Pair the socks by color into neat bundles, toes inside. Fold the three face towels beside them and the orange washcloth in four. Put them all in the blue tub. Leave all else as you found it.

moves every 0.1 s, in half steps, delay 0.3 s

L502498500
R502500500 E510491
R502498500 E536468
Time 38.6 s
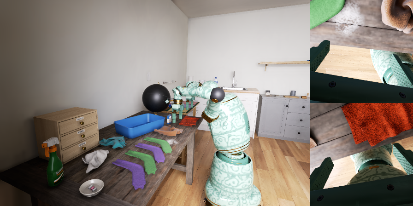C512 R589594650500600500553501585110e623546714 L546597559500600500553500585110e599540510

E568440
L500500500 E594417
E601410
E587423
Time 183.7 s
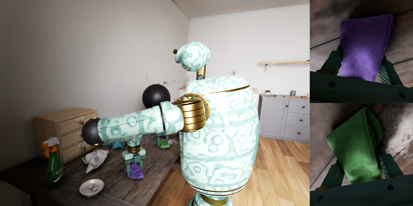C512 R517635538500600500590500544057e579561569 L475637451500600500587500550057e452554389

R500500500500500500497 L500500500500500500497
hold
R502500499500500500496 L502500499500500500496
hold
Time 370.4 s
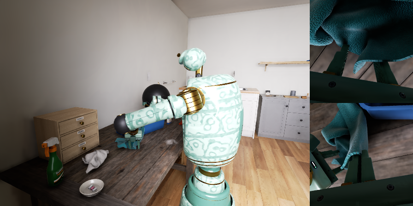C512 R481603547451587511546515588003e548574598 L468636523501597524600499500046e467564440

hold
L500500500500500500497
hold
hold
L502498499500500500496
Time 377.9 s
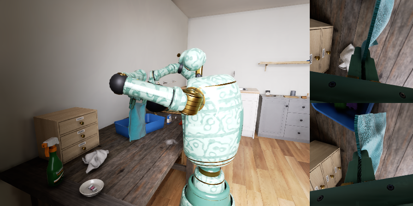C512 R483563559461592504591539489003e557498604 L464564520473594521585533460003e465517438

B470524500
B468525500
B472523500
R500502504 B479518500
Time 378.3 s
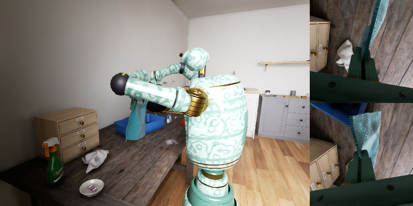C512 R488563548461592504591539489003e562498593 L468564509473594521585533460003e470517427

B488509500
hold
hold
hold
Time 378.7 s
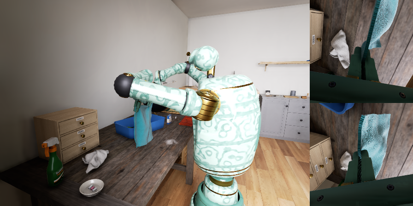C512 R493563537461592505591539489003e567498582 L474564498473594521585534460003e475517417

hold
hold
hold
hold
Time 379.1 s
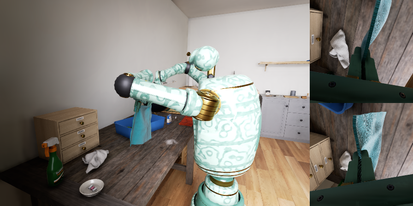C512 R493563537461592504591539489003e567498582 L474564498473594521585533460003e475517417

hold
hold
hold
hold
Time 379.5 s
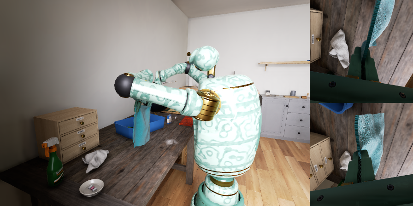C512 R493563538461592504591539489003e567498582 L474564499473594521585533460003e475517417

hold
hold
hold
hold
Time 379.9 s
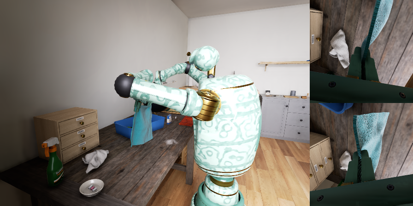C512 R493563538461592504591539489003e567498582 L474564499473594521585533460003e475517417

hold
hold
hold
R480500509 L479500508
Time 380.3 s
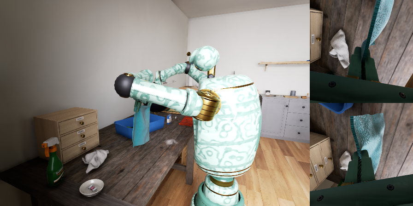C512 R493563538461592504591539489003e567498582 L474564499473594521585533460003e475517417

R461502521 L459502517
R454506524 L452506521
R458508524 L457506521
R465508519 L464506517
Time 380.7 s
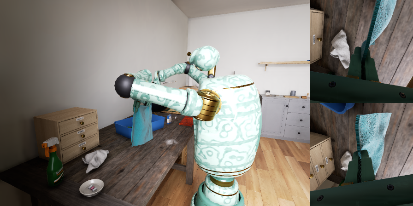C512 R489563540462592504592539489003e565500582 L469565500473594521585533460003e474518418

R472510516 L470510512
R476518514503500501500 L474518510
R479528512503498501500 L478526510
R483538510503496501500 L482536509
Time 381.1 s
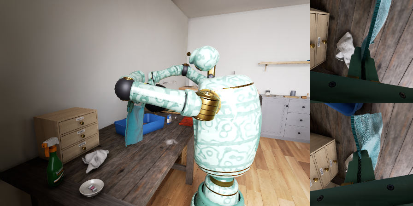C512 R481565544462592504592539489003e561503581 L461567504473594520585533460003e474522421

R485546510503496501500 L484544508
R488552508504496498500 L487548506
R495554504504496498500 L493552503
R508554498503496501500 L505554497
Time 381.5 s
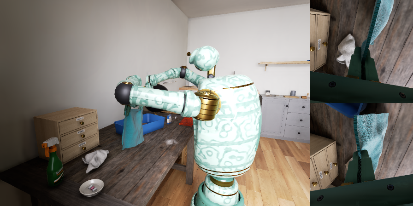C512 R476573546461592505592539491003e557508581 L456575506473594520585533459003e473527423

R521556492503494501500 L520554491
R535558485502494499500 L533556482
R546560480502494499500 L544560477
R551560478504494498500 L550558474
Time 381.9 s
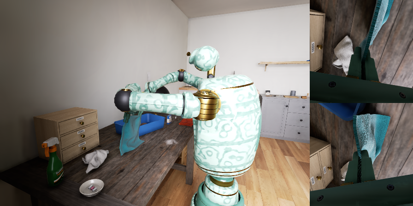C512 R477585546461592505592539496003e555514582 L457586506473594521585534459003e472534423

R550556479504494498500 L548554475
R535538485 L533538482
R519522493502498499500 L520520491
R514516487502496499500e496518502 L513512494
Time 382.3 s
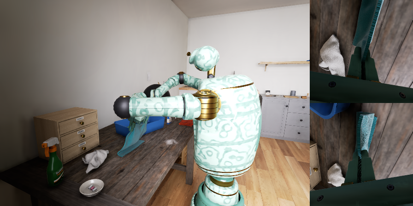C512 R487597541461592505592539500003e556519584 L467599501472594521585534459003e472541419

R512518461499490498500e500592518 L510510493
R510512469e518670529 L510510493
R510508511501502502500e542684522 L511510495
R510508526e541632507 L512510497
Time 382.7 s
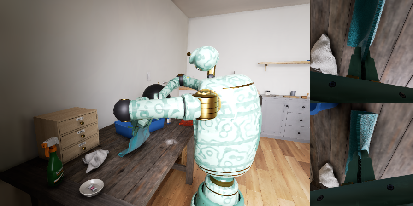C512 R490602536462592503592538504003e555528586 L470603499473594521585534459003e472543418

R511512510e524586495 L513510496
R516518492503500501500e517580485 L515516490
R529530486504496500500e526594476 L526530485
R539540484504494500500e533588476 L538540482
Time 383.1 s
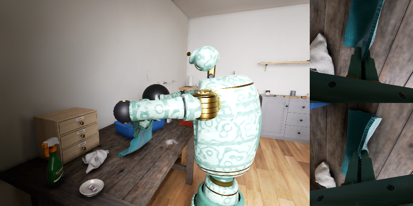C512 R492604539461592504592539503003e562558589 L472605499473594521585533459003e472544418

R543544479504494500500e535568481 L545542478
R546544476502494499500e532554485 L544542477
R548542475502494499500e535548485 L546542476
R551542476504492498500e534540488 L548540475
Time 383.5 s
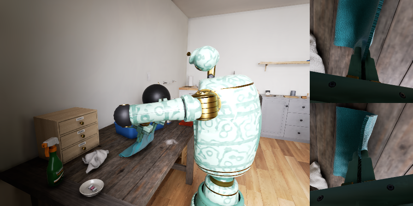C512 R499612535461592505592539507003e569575584 L479613495473594521585534459003e473549416

R552538475504492500500e533532491 L552538475500500500500
R554538474504490500500 L553538472
R557538475504490498500 L555536472
R561538471504490498500 L560536472500500500500
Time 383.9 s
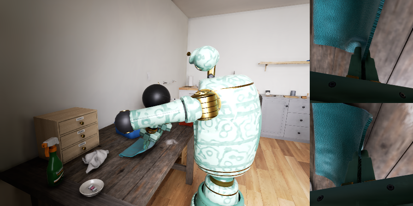C512 R510621530461592505591538513003e576585581 L490623490473594521585534459003e474555415

R563534470504490500500e545540478 L561534471
R552528475504492500500e549544472 L551528473
R529514486e529526482 L528514484
R507504497502498499500
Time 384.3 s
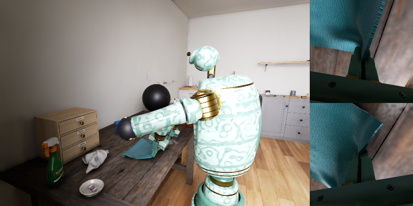C512 R522629523461592504590538521003e585591579 L503631484473594521585534459003e476563416

L502500499
hold
hold
hold
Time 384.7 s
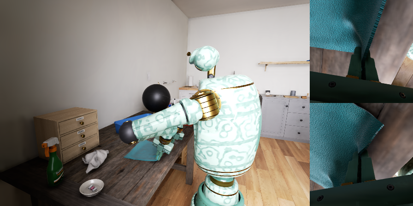C512 R526631522461592505590537523003e589594576 L506633482473594520585534459003e477565416

hold
R500478500505490497500e494502496 L497478499
R498456501509478496500e486502493 L496456500499500498500
R496448502509474496500e475494499 L496448500498500496500
R495450504511476495500 L496448502496500497500
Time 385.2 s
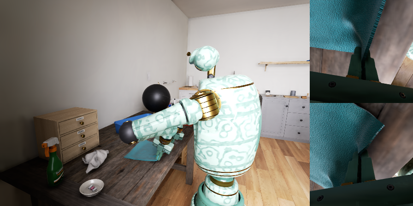C512 R526631522461592505590537524003e588595576 L506632482473594520585533459003e477564416

R495450504511476495500 L496448502496500497500
R495450504511476495500e452458521 L496450500
R495450504511476495500e449450524 L497450499498500496500
R497452504508478494500 L496452500
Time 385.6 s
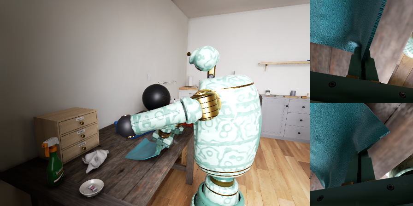C512 R525620522463593504585532543003e581591577 L505621482474595519586531459003e474555417

R499472503506486495500 L497470499
hold
R501500502
hold
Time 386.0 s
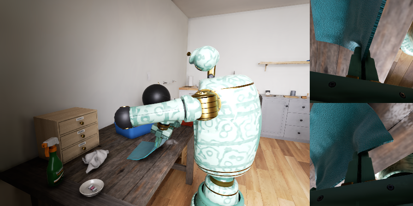C512 R524609522465594504577526558003e572583581 L504611483476595518586529459003e473548417

R501500502500500500500
hold
hold
hold
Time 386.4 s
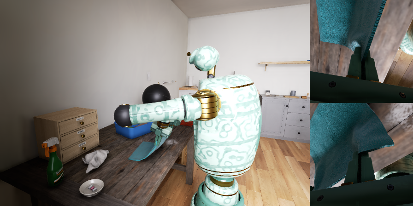C512 R524609522466594504576525559003e572582581 L504611482476595518586529459003e473547417

R485504505500506491500 L487500502493500494500
R469506508499512480500e462470500 L473500504489498490500
R462504509498514477500e454458502 L467502505487496486500
R462502509499512479500e458462500 L467502505487496486500
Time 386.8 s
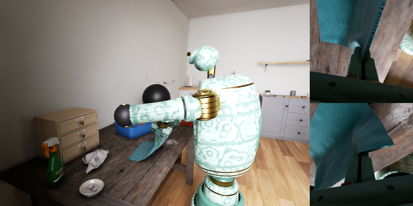C512 R523609523468595504578524558003e571582581 L504611483478596516587527458003e473547417

R463504511499512479500 L469502504488498488500
R461504512496514478500e463470493 L467502505488498488500
R460504510492518479500e469468495 L467504505490496483500
R459506511489522481500e477478493 L465506506494494478500
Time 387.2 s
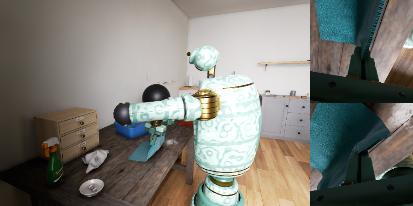C512 R514609525484599505586511550003e561574580 L497611484487599506590515459003e472545417

R459510511487524482500 L467510505495496476500
R459514511487524482500 L467512505495496476500
R460516510487524482500 L465514506495496476500
R460518508489524481500 L467516505495496476500
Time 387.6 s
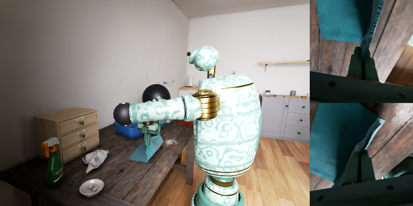C512 R506611527500600498593501537003e555569578 L489613485502600499592498461003e473546416

R460520508490524485500 L467518505495494476500
R459522511493526486500 L467520505494494478500
R459524511494524487500 L469524506494496478500
R460528510494524487500 L468526507493496477500
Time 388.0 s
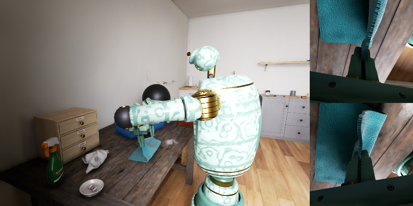C512 R497614529513598487597490521003e550569573 L481616486521598496591479465003e473550418

R464530508494524487500e477510462 L471526505493496477500
R468530507494524487500 L475526503494496478500
R474528506498520490500 L477526502495496485500
R474526506501518493500 L479526503498498490500
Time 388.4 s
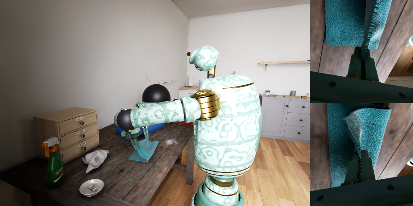C512 R488620531520596479598480505003e545569566 L475622487538592492587462469003e475555425

R477526507502516495500 L482526504498498492500
R478526506502516495500 L484526503497498493500
R482526504502516495500 L486526502497498493500
R487524504502514495500 L489524501497500493500
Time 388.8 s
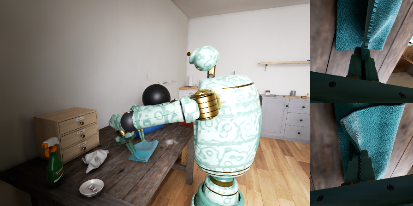C512 R482626532524594474596473493003e540569558 L470628488547588490583452472003e477559433

R492516502 L494514501498500496500
R498506501502504499500
hold
hold
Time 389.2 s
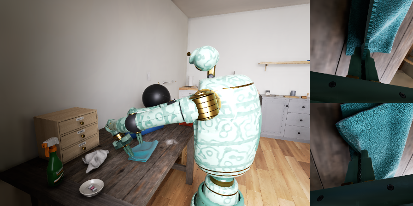C512 R479631533526593472594469484003e536568551 L467632489552585489581447474003e481563441

R503496505 L513492500
R505492511 L525486501
R506492508 L525486501
R504498505 L521492501
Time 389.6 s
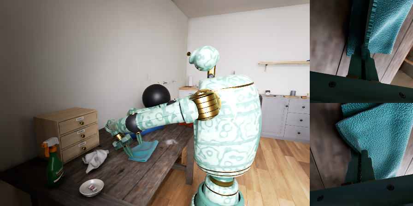C512 R479631533525593473594469483003e536568552 L468632489551585489581448474003e480562439

R502502504 L513504500
R501504502 L509512500
hold
hold
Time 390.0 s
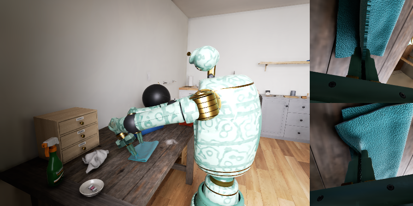C512 R480630535525593472594469483003e537568553 L472631489551585489581448474003e479562436

hold
R502500499500500500510 L500498500500500500510
hold
R502498499 L502498499
hold
